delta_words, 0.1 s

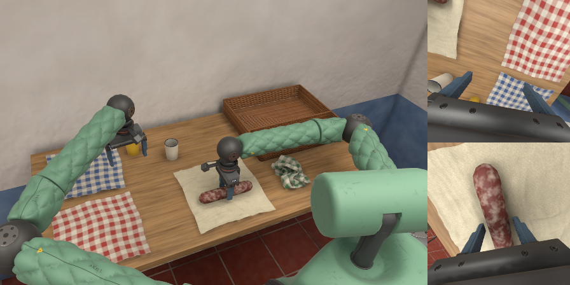R 81 988 933, 0 100 0, -39 0 92, 60. L -274 836 938, 0 100 0, -87 0 -49, 110. Base. Camera 1019, 2 63 78, 100 -4 0

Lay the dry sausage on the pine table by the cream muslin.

R right 0 tipaway 0 open 7 L right 0 tipaway 0
